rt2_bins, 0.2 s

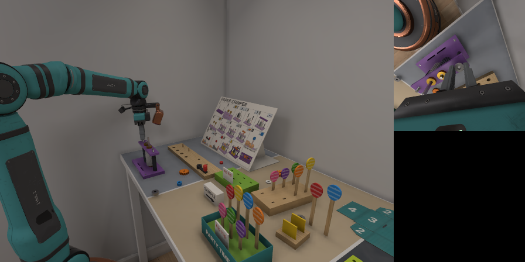R 541 161 933, 0 0 -100, 64 77 0, 21. Base. Camera -48 -721 1281, 71 63 -31, 66 -75 -4

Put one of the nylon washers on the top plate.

0 128 128 122 128 128 128 223 128 128 128
